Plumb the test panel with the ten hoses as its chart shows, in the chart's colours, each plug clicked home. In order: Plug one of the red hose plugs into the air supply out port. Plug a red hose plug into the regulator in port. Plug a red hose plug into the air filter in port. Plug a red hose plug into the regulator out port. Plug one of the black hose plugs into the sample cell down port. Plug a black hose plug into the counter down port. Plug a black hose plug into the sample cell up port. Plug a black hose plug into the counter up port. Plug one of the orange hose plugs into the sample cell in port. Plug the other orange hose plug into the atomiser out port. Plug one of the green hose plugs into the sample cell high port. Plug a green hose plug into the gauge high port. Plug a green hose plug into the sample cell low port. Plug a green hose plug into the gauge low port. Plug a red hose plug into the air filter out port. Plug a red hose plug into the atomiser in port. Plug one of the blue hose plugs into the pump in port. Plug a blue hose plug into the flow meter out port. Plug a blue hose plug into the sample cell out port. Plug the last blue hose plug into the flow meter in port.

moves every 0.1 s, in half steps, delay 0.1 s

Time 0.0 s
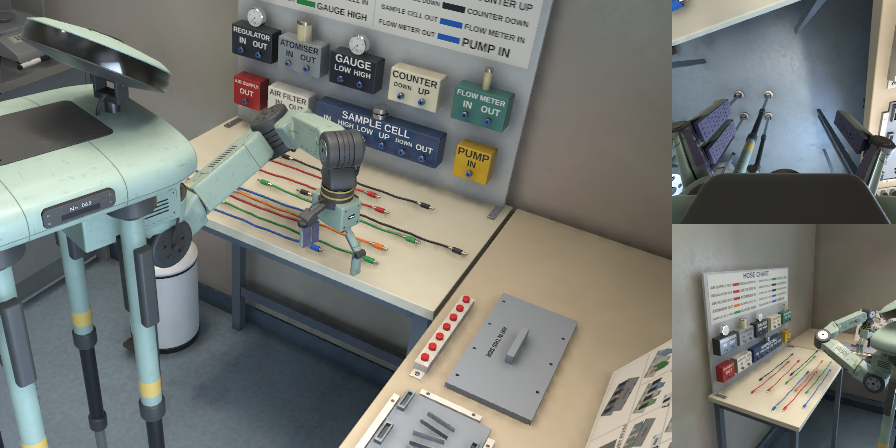C533 R514707545500600500570500429120e480676623

hold
R500494500
R500480500e500482500
R500464500e500464500
R500452500e500454500
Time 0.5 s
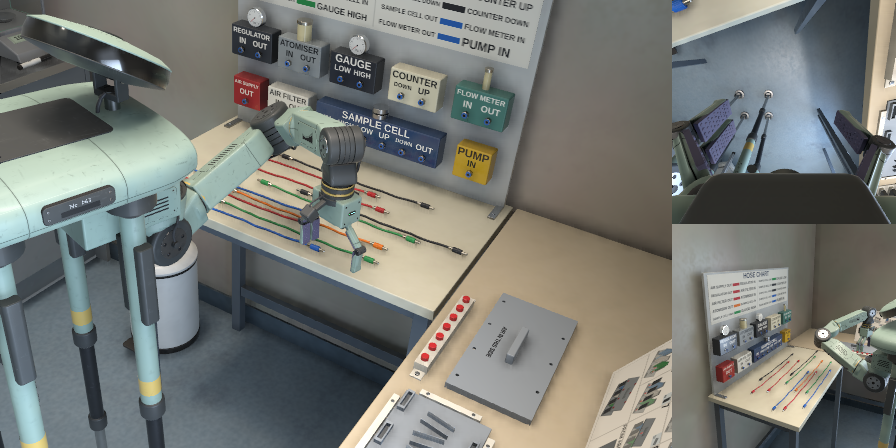C533 R514704545500600500570500429120e480675623

R500450500e500454498
R500454500e500456498
R500462500e500460500
R500474500e500466504
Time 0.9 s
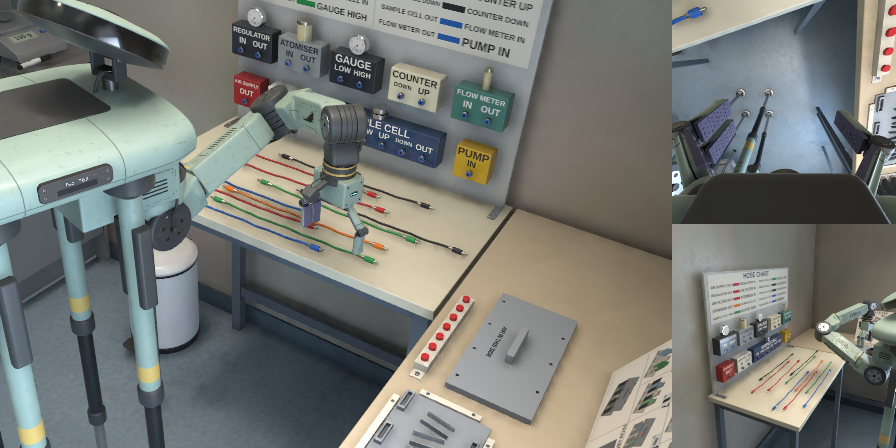C533 R514693545500600500570500429120e480665622

R500488500
hold
hold
hold
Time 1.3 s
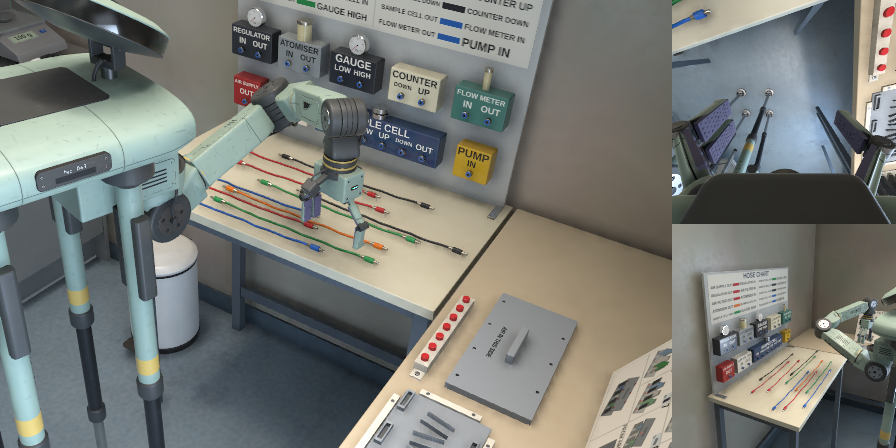C533 R514691545500600500570500429120e480660623

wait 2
R500500498
R496502494496498502500
R491504488492496504500e496500504
R487506483488492507500e492498506
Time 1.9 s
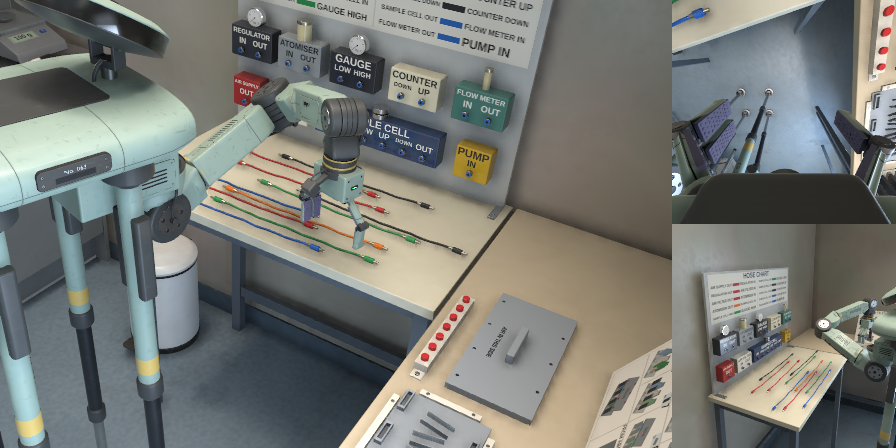C533 R514691544499600499570500429120e480661623

R483508475487490511500e492498506
R478508467481488513500e492502508
R474504463479486515500e491502510
R470502459475482519500e489502511
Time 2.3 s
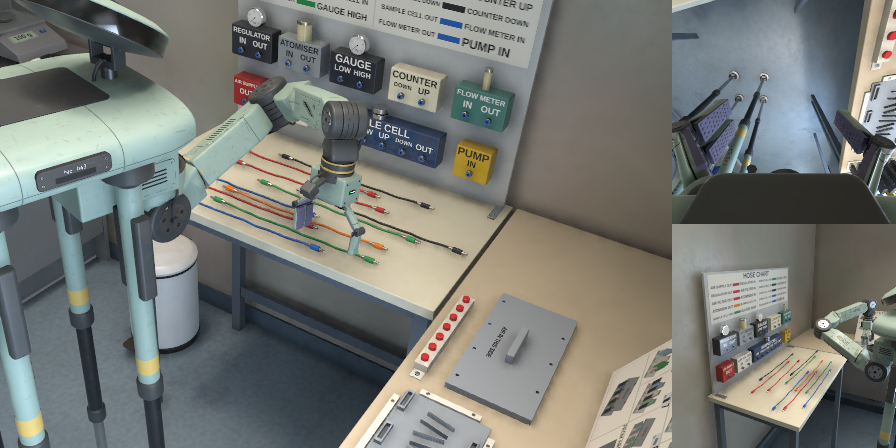C533 R509693538492599486576497436120e478660625

R468498452471476523500e487504513
R467492446469472528500e487504515
R467484442468468532500e485504515
R469476438464464538500e483506517
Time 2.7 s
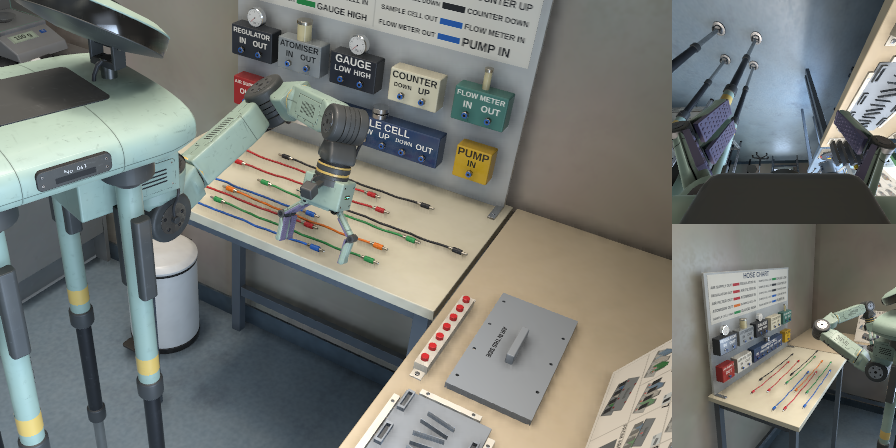C533 R503692528481592466586499449120e476660627

R475466437462460542500e481508519
R481454437462454548500e477504519
R493446440463452554500e477504519
R507436446461448560500e475508521
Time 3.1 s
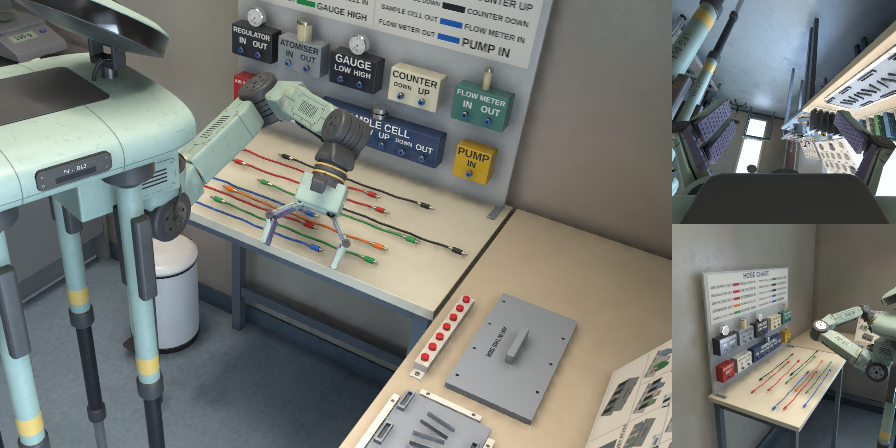C533 R497684513470568433595522479120e471661631

R528430453461442566500e473508523
R546428464462438572500e471508523
R569430478460434578500e467508524
R590436495460432584500e467510524
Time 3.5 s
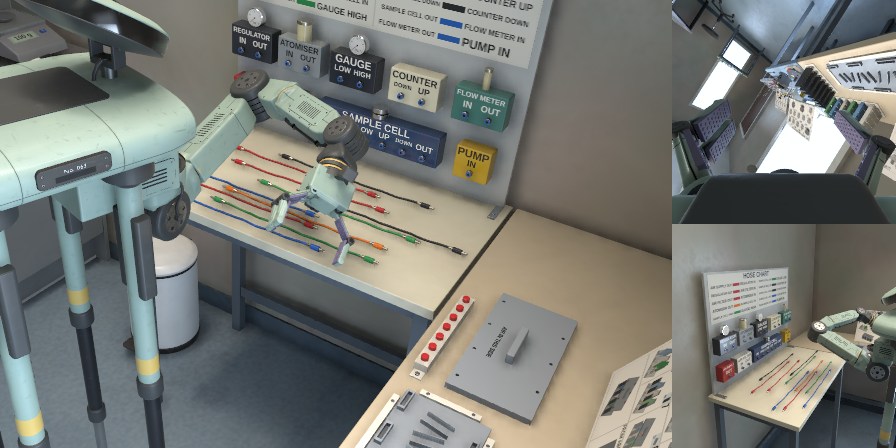C533 R503671504477536410581559503120e467661634

R607450515460430588500e467508522
R620466534461428590500e465506520
R619488554463430590500e463504518
R612508568463432590500e461498516
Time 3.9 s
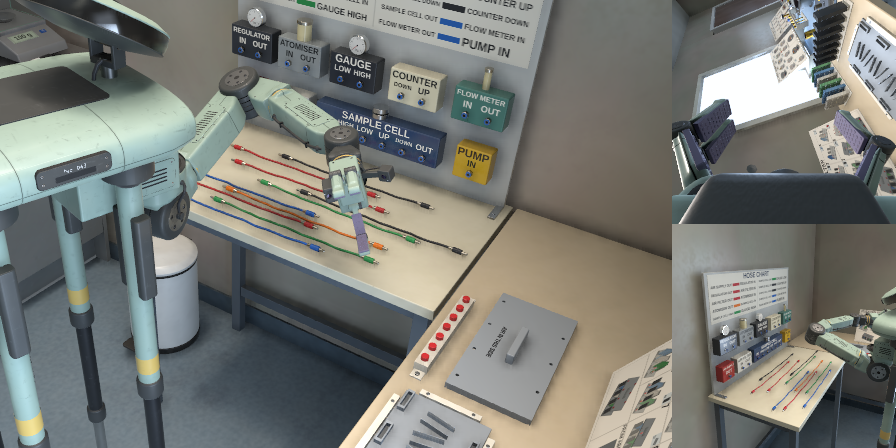C533 R525660507516505401523597508120e459662638

R596524577464432588500
R572540582470432584500
R549550588476434577500e450480509
R525560599482434573500e442476507
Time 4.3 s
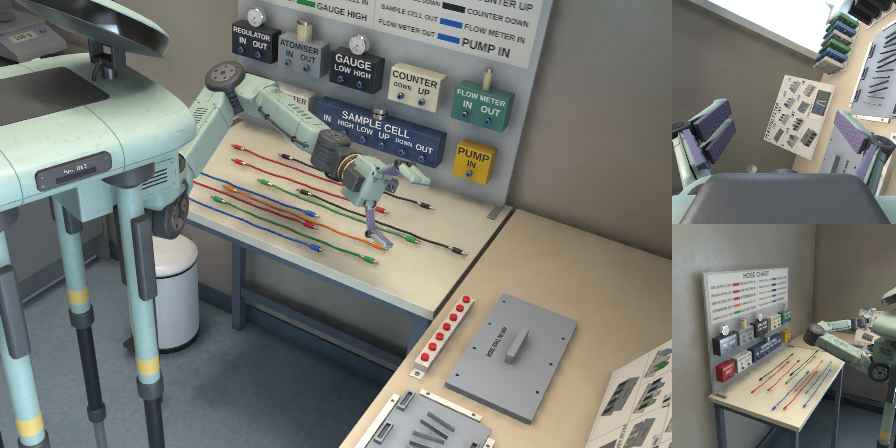C533 R545664522559506420462590479120e450659641

R506568618485430569500e432474505
R489572645487424567500e422474504
R477570669487420563500e414478502
R462568702483412559500e406486499
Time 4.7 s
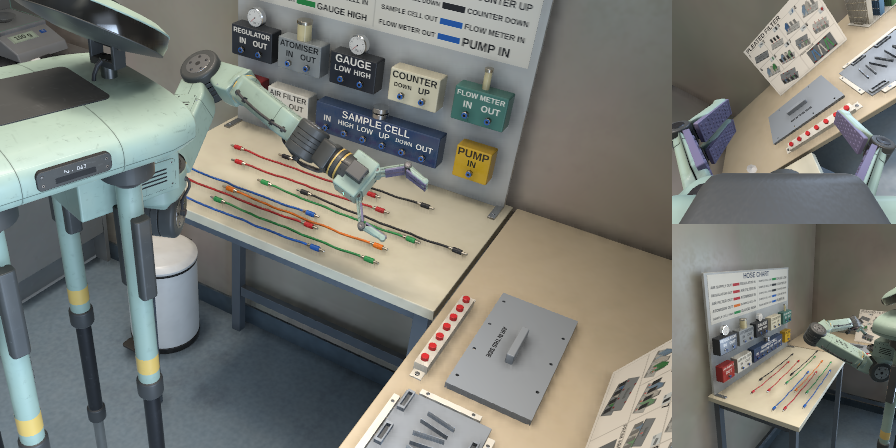C533 R547678548582536456443558441120e436655642

R445560725477402553500e402494499
R424552742468388550500e402500497
R402542745460378540500e403504491
R386534734457374528500e405508487
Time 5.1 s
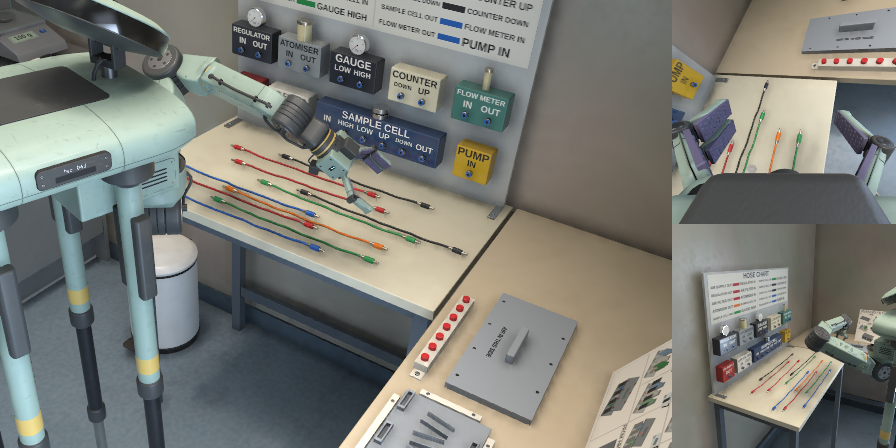C533 R535692596574567505485524404120e414654643

R373526713459376518500e415508482
R369522681465384512500e425508482
R366518653468390508500e435506479
R361516633474394503500e439510479
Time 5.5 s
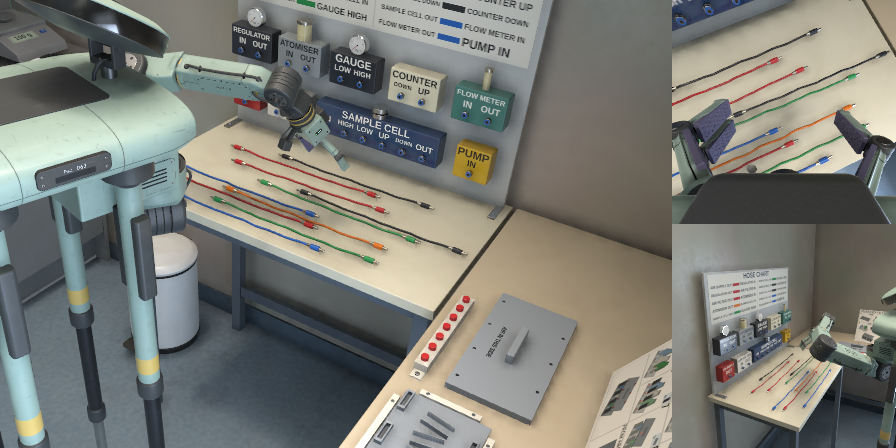C533 R508699641542584535566498425120e395658640

R358516613478398501500e443512479
R361516593482406501500e449514479
R364514577484412503500e453510476
R367512561486416503500e457508476
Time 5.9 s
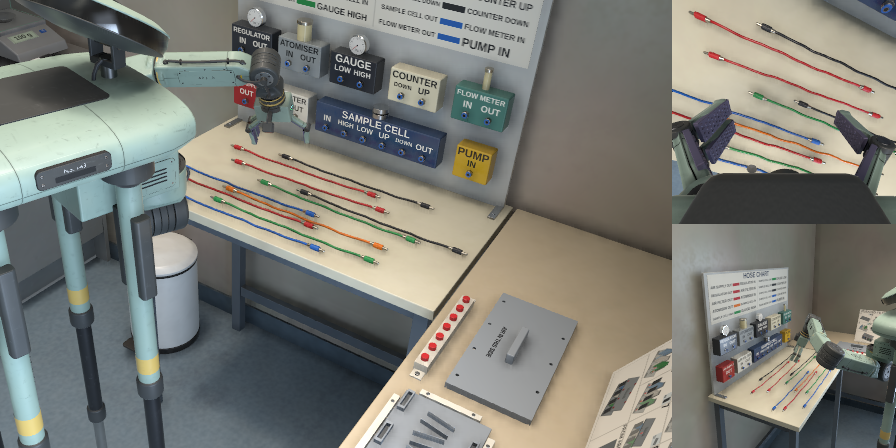C533 R478702666512591539599490492120e381661635

R378510544488422503500e461508478
R386508536492428502500e467508480
R395508527494436504500e467508480
R405506517494444504500e471508481
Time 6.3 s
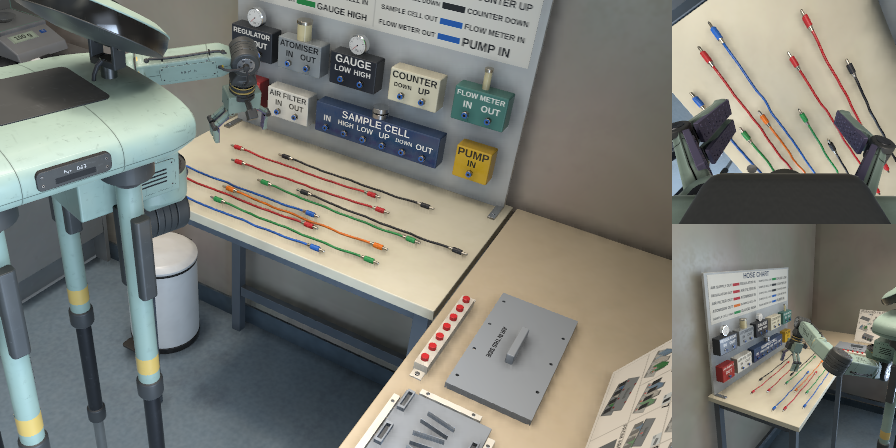C533 R447705676488595529584494555120e370664629

R418504510494452504500e475508483
R432504507496458504500
R444504505496466504500
R456502500498474502500
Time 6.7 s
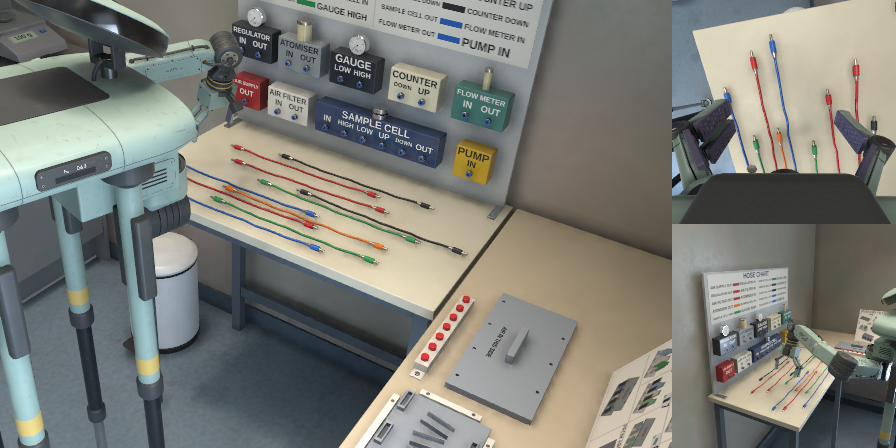C533 R432706678479596520562498578120e366665626

R468502500498482502500
R482502499498490502500
hold
hold
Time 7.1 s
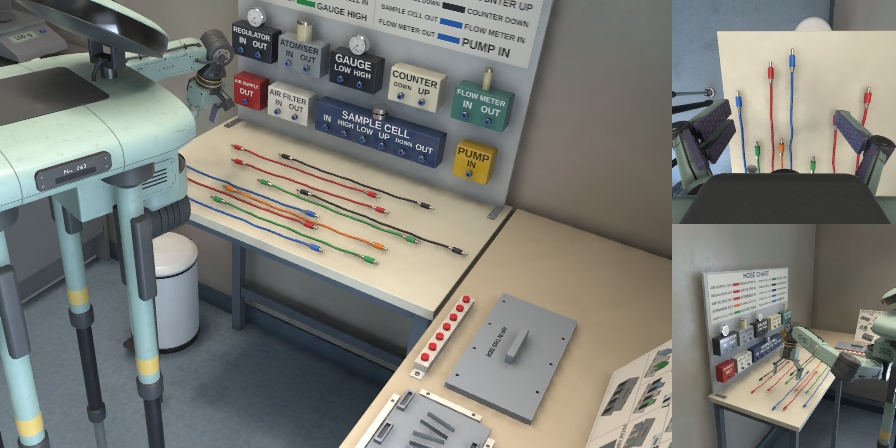C533 R425706678475596514550500586120e364665624

hold
R506502510500500500460
R513508519500500500460e514488507
R522516537500500500460e527480515
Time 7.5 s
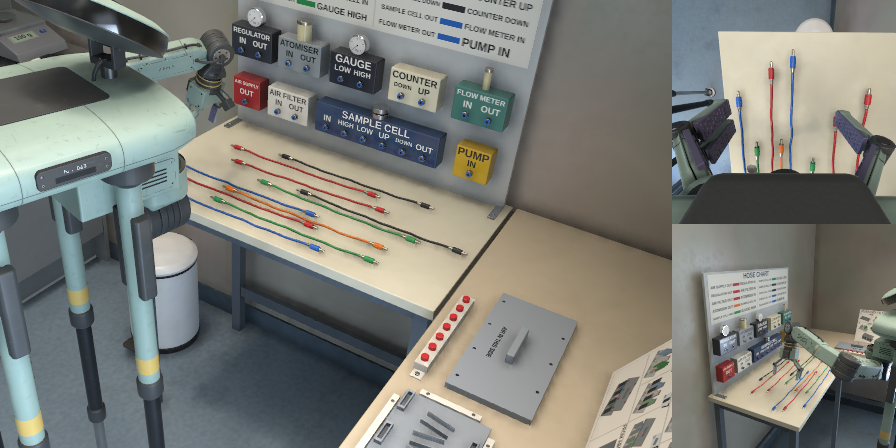C533 R425707679475596514550500587120e364665624

R531520553500500500460e540492530
R539524566502500500460e550508544
R546530574502502500460e559516549
R548532576502502500460e563520549
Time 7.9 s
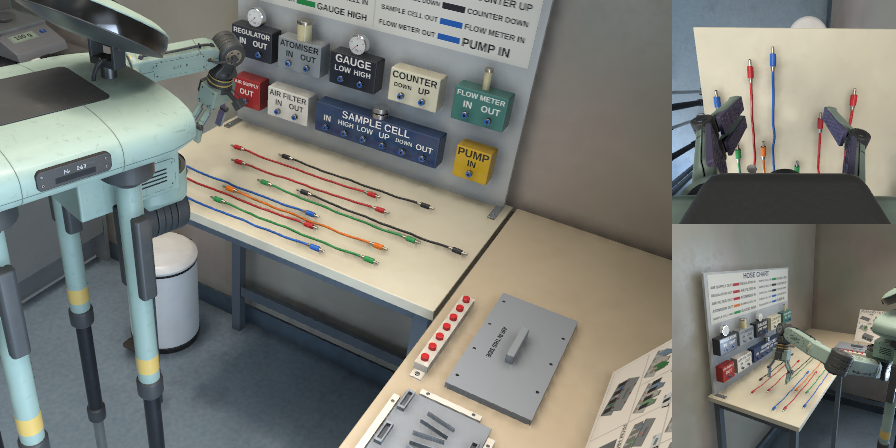C533 R431711690475596514550500587093e373664631

R548532578502500500460e566522547
R548532578502500500460e570522544
R546532576502500500460e570526540
R542530570502500500464e568524535
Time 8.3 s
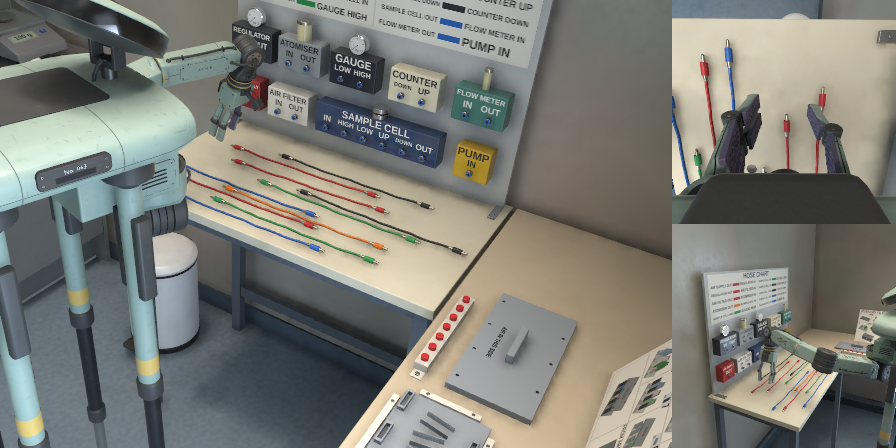C533 R442718706474596514550501587056e388668641

R535524558e559520525
R526518543e543514516
R515510523
R507504512
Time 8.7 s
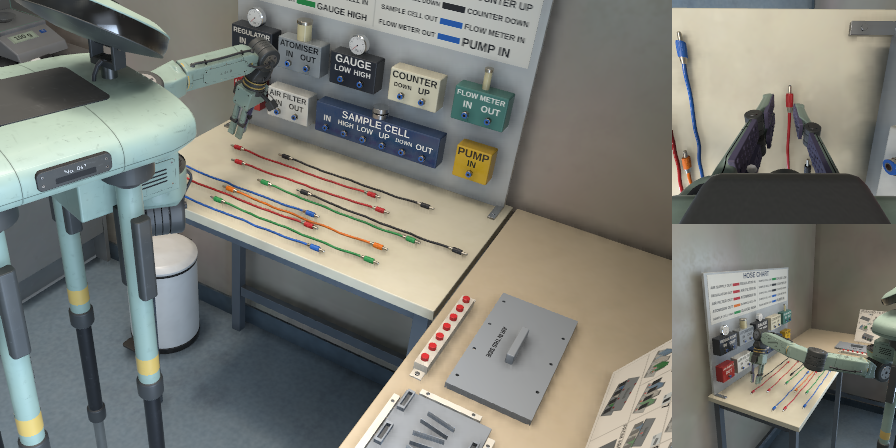C533 R449723719474596514550501587020e401673647

hold
hold
hold
hold
hold
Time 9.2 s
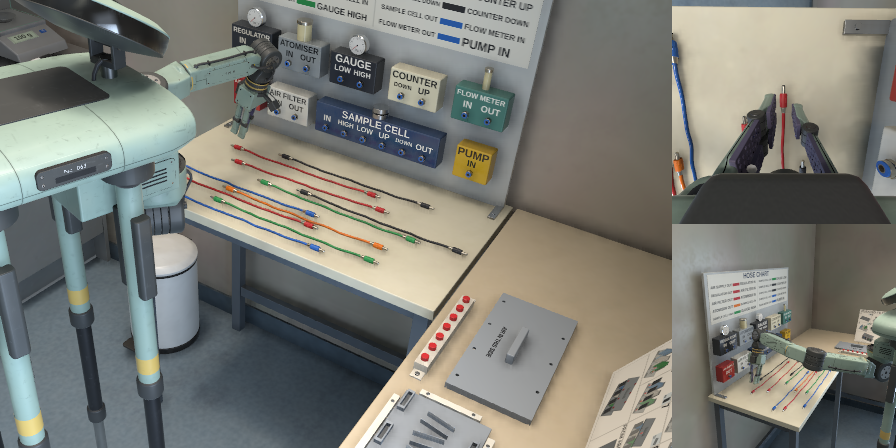C533 R450724721474596515550500587020e402673648

hold
R498508500
R496518502
R494530504500500498500
R492538502
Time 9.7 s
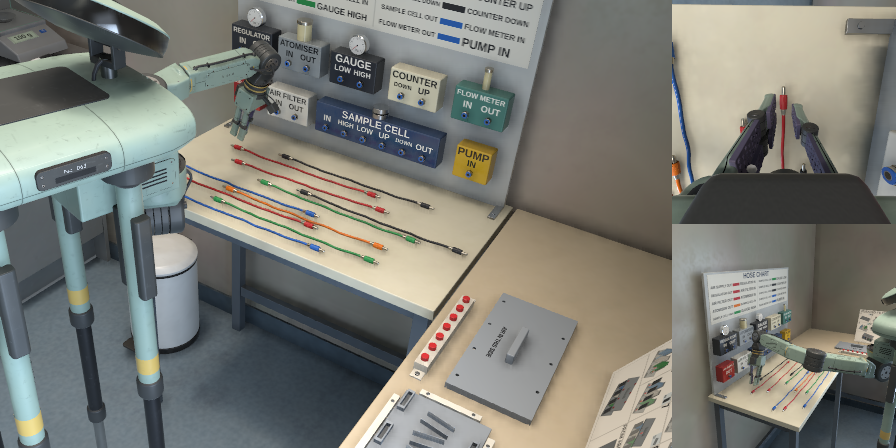C533 R450726721474596515550500587020e402674648

R494536502
R498528502
R500522500
R498518500
